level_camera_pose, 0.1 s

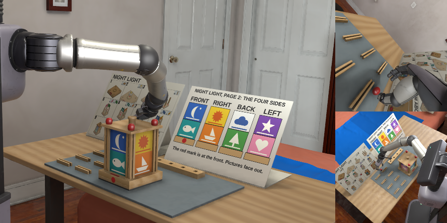R -100 451 1726, -1 100 -1, -69 0 72, 42, tips 13 12 104, 20 66 105, 5 67 105, -8 34 55. Base. Camera 526, 1 20 98, 100 -4 0
R475613682499600499431500572042t500500500i500500500m500500500r500500500 B500500500

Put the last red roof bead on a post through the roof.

R476619683500600500433500575042
